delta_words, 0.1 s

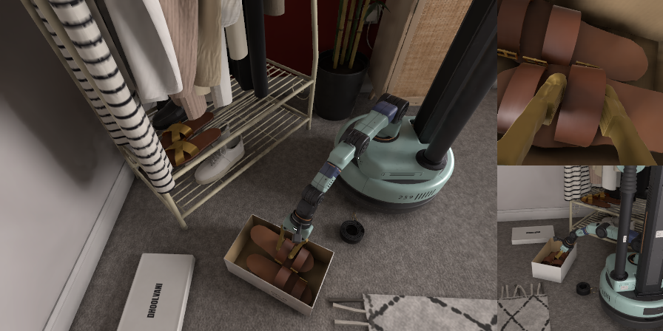R 50 878 372, -38 84 -38, -82 -11 56, 29. Camera 988, -7 76 65, 100 9 0

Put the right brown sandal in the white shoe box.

R left 2 down 21 away 5 tipaway 0 close 2
